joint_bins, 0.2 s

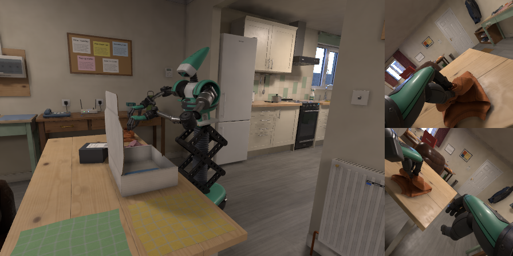R joints 64 86 -72 134 29 -34 59, 486 -215 905, 34 13 -93, 88 31 37, 33, tips 15 23 124, 21 71 125, 4 71 125, -13 72 121, -28 73 109. L joints 61 30 -75 110 -6 -78 78, 565 15 871, 48 0 -88, -88 0 -48, 0, tips 16 -39 125, 22 -52 126, 5 -49 126, -13 -47 122, -28 -48 109. Torso joints 219. Base. Camera 864 1510 1205, -46 -86 -21, -88 46 3

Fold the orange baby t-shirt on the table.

128 128 128 128 128 128 128 88 128 128 128 128 128 128 128 128 128 128 128 128 128 128 128 120 129 119 128 99 131 141 0 128 128 128 128 128 128 128 128 128 128 128 128 128 128 128 128 128 128 128
